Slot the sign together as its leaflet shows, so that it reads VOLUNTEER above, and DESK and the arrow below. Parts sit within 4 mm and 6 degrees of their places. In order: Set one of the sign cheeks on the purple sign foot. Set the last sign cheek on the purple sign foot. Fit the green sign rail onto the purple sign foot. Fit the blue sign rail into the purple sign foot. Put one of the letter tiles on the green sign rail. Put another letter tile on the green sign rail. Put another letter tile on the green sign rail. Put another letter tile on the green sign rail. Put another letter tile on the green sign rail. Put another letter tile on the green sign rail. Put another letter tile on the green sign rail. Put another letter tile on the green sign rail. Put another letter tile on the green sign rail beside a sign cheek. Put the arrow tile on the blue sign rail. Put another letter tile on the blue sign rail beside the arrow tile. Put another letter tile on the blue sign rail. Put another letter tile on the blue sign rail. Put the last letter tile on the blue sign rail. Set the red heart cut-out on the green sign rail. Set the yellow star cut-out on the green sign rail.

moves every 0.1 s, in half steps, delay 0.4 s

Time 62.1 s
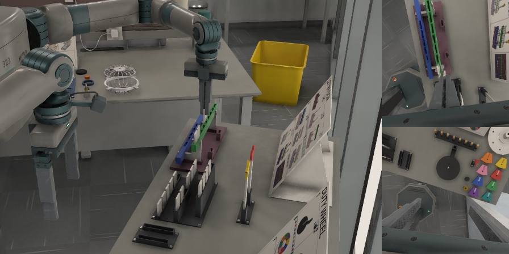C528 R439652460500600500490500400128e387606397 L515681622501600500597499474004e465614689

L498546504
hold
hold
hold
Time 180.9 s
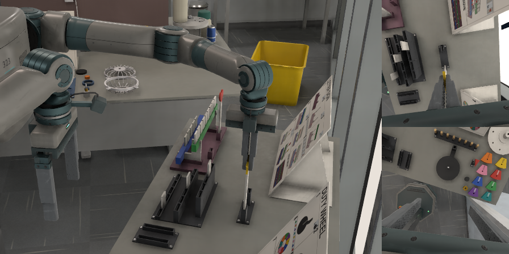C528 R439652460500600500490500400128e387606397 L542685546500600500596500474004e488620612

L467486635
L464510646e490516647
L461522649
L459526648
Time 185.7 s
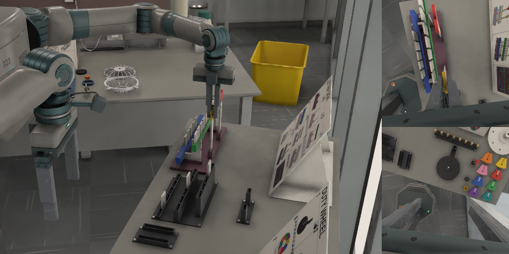C528 R439652460500600500490500400128e387606397 L522690630500600500597500474023e462624691

L498478499
L498452499
L497420501e505458498
L495394502500500500540
L489378504500500500540
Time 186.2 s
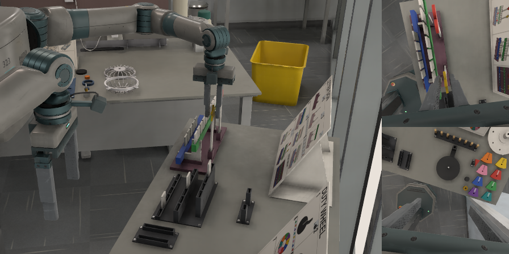C528 R439652460500600500490500400128e387606397 L522689630500600500597500475024e462624691

L465386510500500500540
L430410519499500502540
L400440527499500502540
L384462533499500502526
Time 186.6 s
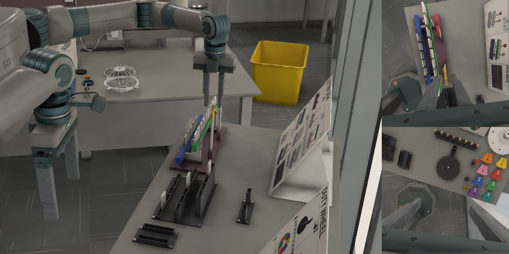C528 R439652460500600500490500400128e387606397 L522677630500600500597500474048e463619691

L392476530
L414484525
L442490516
L468496507
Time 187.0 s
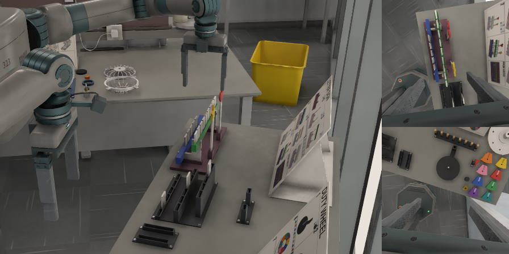C528 R439652460500600500490500400128e387606397 L512663633501600500597499474126e459613695

hold
L493500501
hold
hold
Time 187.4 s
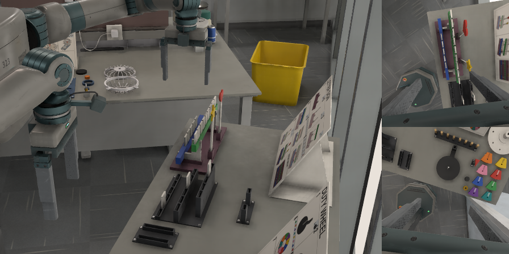C528 R439652461500600500490500400128e387606397 L499661636500600500597499475128e451612703

hold
hold
hold
hold
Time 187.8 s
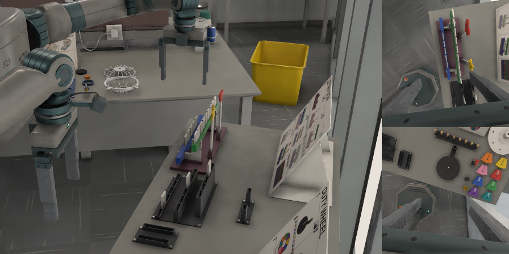C528 R439652460500600500490500400128e387606397 L498661636500600500597500475128e450612704

hold
hold
hold
hold
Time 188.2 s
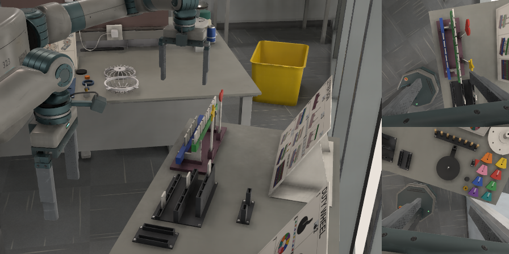C528 R439652460500600500490500400128e387606397 L498661636500600500597500475128e450612704

done
